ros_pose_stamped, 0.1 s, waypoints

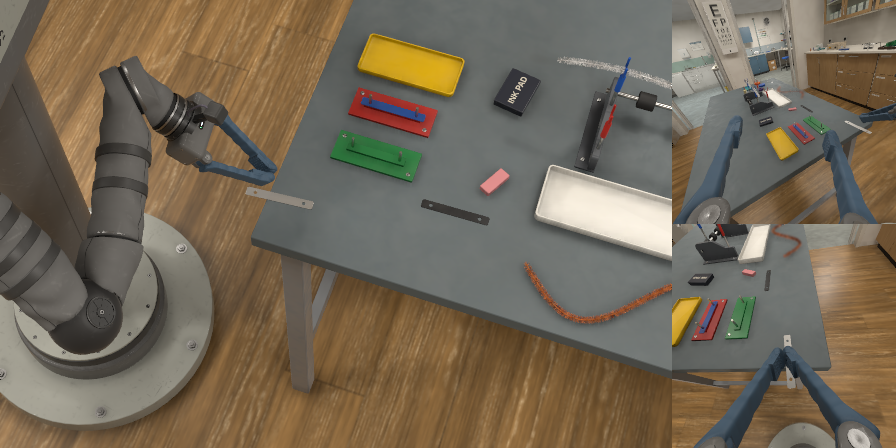R 452 -21 862, 75 1 -66, 1 -100 0, 0. L 412 348 1051, 83 -50 -24, -55 -76 -33, 124. Camera 732 -810 2265, -10 46 -88, 98 22 1
right_pose: {position: {x: 0.4520, y: -0.0214, z: 0.8622}, orientation: {x: -0.911, y: -0.006, z: -0.413, w: 0.003}}
right_gripper: {position: 0.0000}
left_pose: {position: {x: 0.4119, y: 0.3481, z: 1.0508}, orientation: {x: 0.710, y: -0.338, z: 0.614, w: 0.060}}
left_gripper: {position: 0.1240}

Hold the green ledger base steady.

right_pose: {position: {x: 0.4516, y: -0.0216, z: 0.8615}, orientation: {x: -0.910, y: -0.007, z: -0.414, w: 0.000}}
right_gripper: {position: 0.0240}
